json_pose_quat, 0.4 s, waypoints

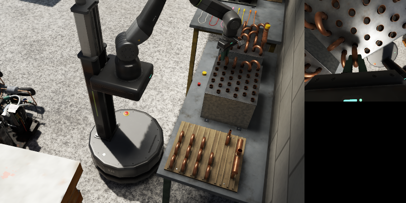R 557 193 257, 0 0 -100, -51 -86 0, 14. Base. Camera 602 -1128 1254, -23 64 -73, 94 33 0
{"arm": {"position": [0.557, 0.193, 0.257], "rotation": [0.001, -0.964, 0.265, 0.000], "gripper": 0.014}, "base": [0.000, 0.000, 0.000]}

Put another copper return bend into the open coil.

{"arm": {"position": [0.556, 0.192, 0.255], "rotation": [0.000, -0.964, 0.265, -0.001], "gripper": 0.000}}
